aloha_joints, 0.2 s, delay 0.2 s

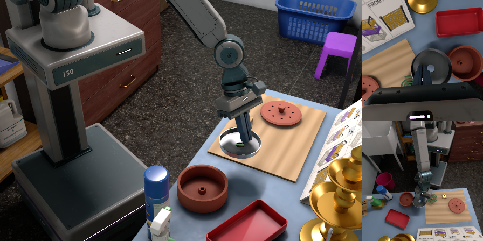R joints -5 50 15 89 140 -26 47, 696 148 811, 36 0 -93, 0 -100 0, 2. Torso joints 485. Camera 1251 -527 1539, -60 50 -62, 64 77 0
[-0.079, 0.878, 0.270, 1.551, 2.444, -0.450, 0.812, 0.01, 0.485]

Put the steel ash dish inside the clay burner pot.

[0.126, 0.866, 0.316, 1.624, 2.415, -0.385, 0.682, 0.00, 0.485]
